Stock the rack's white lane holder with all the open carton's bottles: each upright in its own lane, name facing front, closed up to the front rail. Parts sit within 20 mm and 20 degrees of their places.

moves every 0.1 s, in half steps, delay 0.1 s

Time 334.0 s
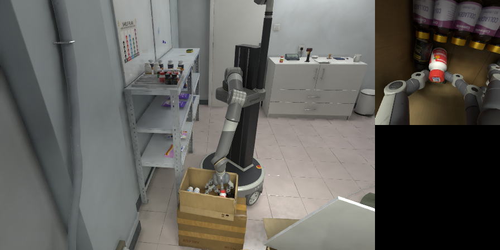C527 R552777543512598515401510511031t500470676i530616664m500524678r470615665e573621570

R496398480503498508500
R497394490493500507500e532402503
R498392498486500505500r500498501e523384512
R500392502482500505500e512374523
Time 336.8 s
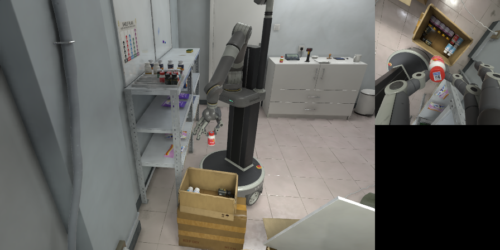C527 R530669559498600505406500467028t500472675i530595676m500523678r470596676e578533611

R459382537506476498500
R461384537508476499500
R461384539508476499500
R459384539506476498500
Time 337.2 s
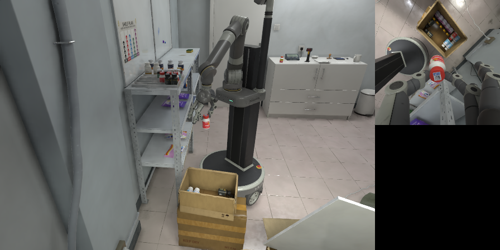C527 R522643567498600507413501450028t500472675i530595676m500523678r470595676e577523628

R459384539506476498500
R459386541506476498500
R456388543506476498500
R450394548508476499500
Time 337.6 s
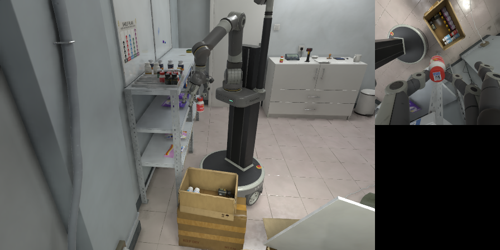C527 R513618576497600509424504435028t500472675i530595676m500523678r470595676e575519642

R444398554508474499500
R437406557506476496500
R433410563506476496500
R428416567506476496500
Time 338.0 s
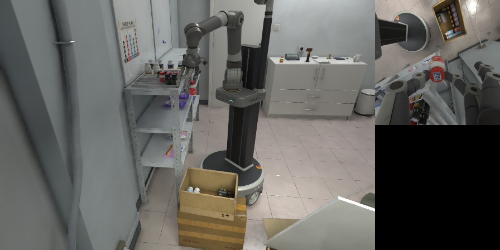C527 R501596587496599512438507422028t500472675i530595676m500523678r470595676e573517649

R426420568506476498500
R422428572506476498500
R420438574506476496500
R416448578506478496500e469512463
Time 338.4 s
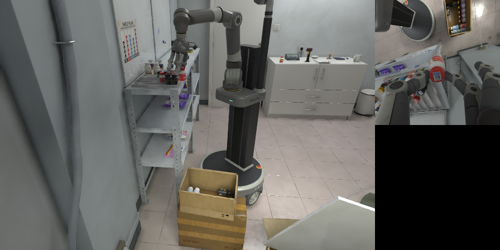C527 R485579603495599514454510412028t500472675i530595676m500523678r470595676e570518649

R411458581506478498500e461516461
R411474583506476498500
R409488587506476496500
R409496589506476496500
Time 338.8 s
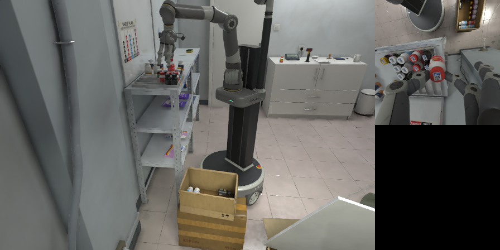C527 R466569620495598517470515406028t500472675i530595676m500523678r470595676e561521641

R411500589504476498500
R419502588504480500500
R427508582504484500500
R445516560
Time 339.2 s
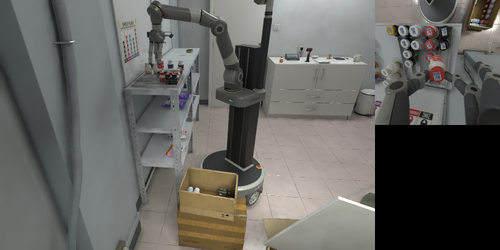C527 R447569640495598519487518403028t500472675i530595676m500523678r470595676e545527639

R463520539
R482512519
R496504506
hold
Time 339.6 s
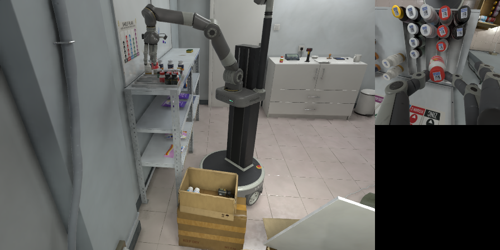C527 R438573650494598520491519402028t500472675i530595676m500523678r470595676e537530640

hold
hold
hold
hold
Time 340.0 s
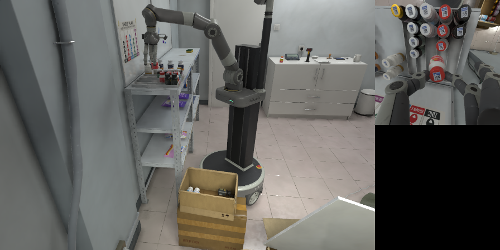C527 R438573650494598520491519402028t500472675i530595676m500523678r470595676e538530640

hold
hold
R500524500498498500500
R498548502496498498500
R498562502496500498500e507498493
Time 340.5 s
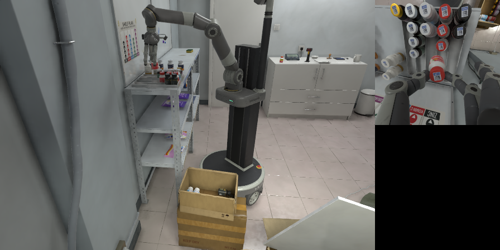C527 R438575650494598519491519402028t500472675i530595676m500523678r470595676e538529640

R498564502e511498491
R502560498e510498495
R502550500e508498497
R500534502
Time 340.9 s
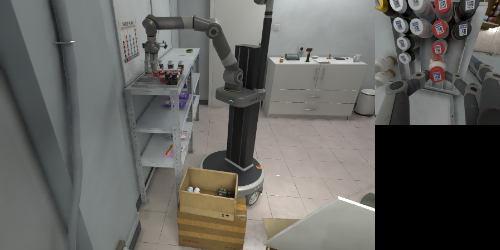C527 R438589650495598518492517402028t500472675i530595676m500523678r470595676e540529639

R500522498
R501516492
R499512488498500502500
R500514496494500502500
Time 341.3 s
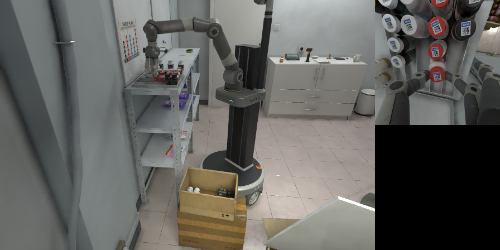C527 R438595649495598518491517402028t500472675i530595676m500523678r470595676e540529638

R503516508488500503500
R506514521478500504500
R508512525474500504500
R506508521480500502500
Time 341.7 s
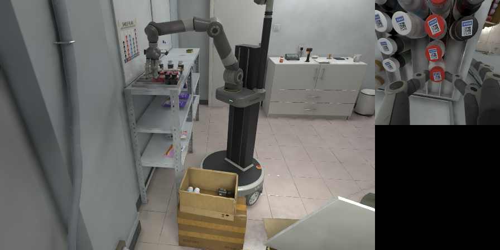C527 R438598650493599508491508401028t500472675i530595676m500523678r470595676e542527642

R503506510490500501500
hold
hold
hold
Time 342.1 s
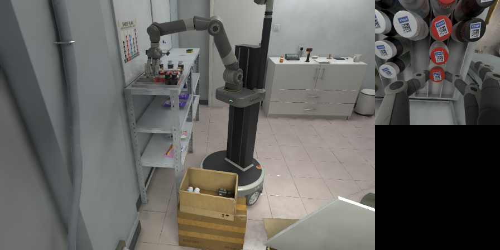C527 R439600653492600499491498400028t500472675i530595676m500523678r470595676e543526645

hold
hold
Rt500505499m500491497
Rt500502500m500497499
Rt500499500m500501500
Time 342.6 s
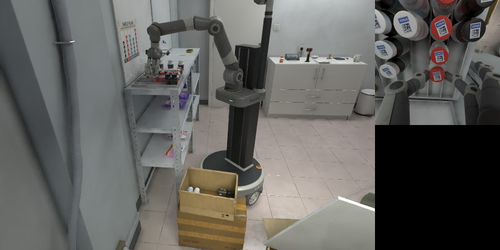C527 R439600653492600499491498400028t500472675i530595676m500524678r470595676e543526645

Rt500498500m500502500
Rt500497500m500503500
Rt500496500m500504500
Ri500502499m500504500r500502499
Rt500499500i500513493m500504500r500514492
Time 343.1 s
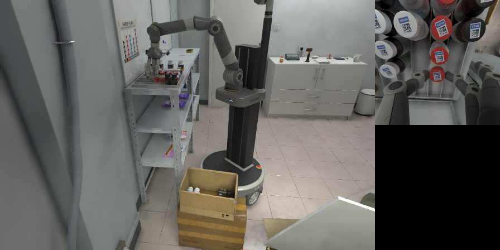C527 R439600653492600499491498400035t500469676i530595676m500527679r470595676e543526645

Ri500520489r500522487
Ri500518490r500522486
R500496500i500513491r500515489
R500472500i500511491r500509493
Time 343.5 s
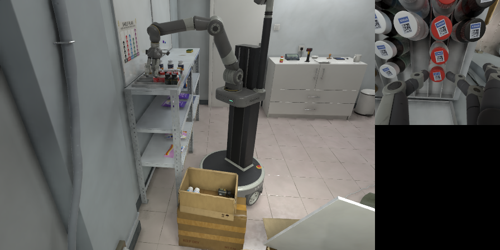C527 R439600653492600499491498400040t500467676i530613666m500531679r470615665e543526645

R502448498i500509493r500506495
R513436483500496500500
R525440460500492498500m500499499
R546464429500486498500
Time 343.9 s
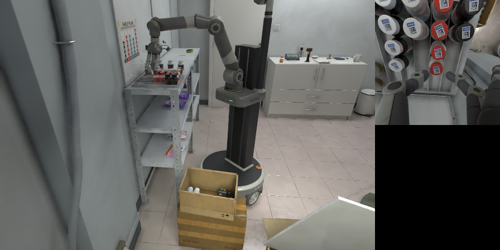C527 R440590652492600499492498400040t500468676i530624657m500531679r470624657e544525647

R564490403502480498500
R575500394502478496500
R577502394502478496500t500501500m500499500
R575504396500476496500m500500501
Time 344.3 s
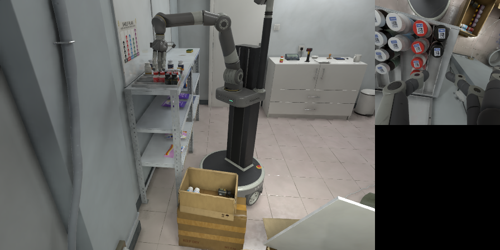C527 R453586633493600499506499400039t500468676i530624657m500530678r470625657e555521648

R577504396500476496500
R577504394500478496500
R577506396500478498500t500501500m500498499
R574518400500478498500m500499499
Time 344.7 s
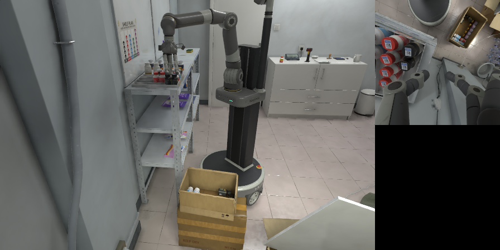C527 R468587612495600499521500402038t500468676i530624657m500530679r470625657e564518650

R572534401500478496500
R566552403500476496500e510504473
R561566411500476496500m500499500
R561576417498478498500m500500501
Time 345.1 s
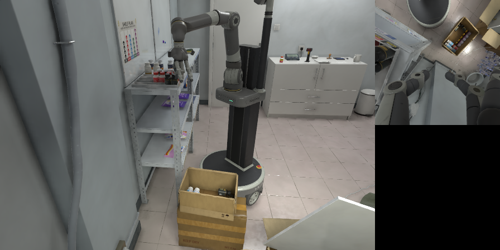C527 R485594588497600499540500408036t500469676i530624657m500529678r470625657e567518647

R554586424498478498500
R545598433498476498500
R537610443498476498500
R532616454498478498500
